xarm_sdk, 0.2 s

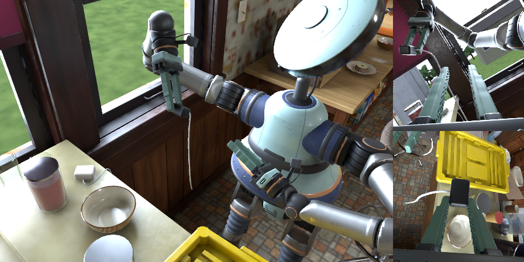R 366 -196 318, 41 60 -69, 85 2 52, 29. L 264 -63 201, -10 -95 30, -90 -5 -44, 32. Camera 877 298 792, -61 -50 -61, -65 76 3
right.set_servo_cartesian([365.8, -195.7, 318.0, 143.1, -30.3, 111.8])
right.set_gripper_position(309)
left.set_servo_cartesian([264.2, -62.8, 201.1, -56.0, -57.7, 144.4])
left.set_gripper_position(337)

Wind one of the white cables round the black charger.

right.set_servo_cartesian([356.6, -182.5, 333.7, 140.6, -29.4, 112.8])
right.set_gripper_position(0)
left.set_servo_cartesian([291.1, -74.6, 170.7, -60.4, -74.7, 152.4])
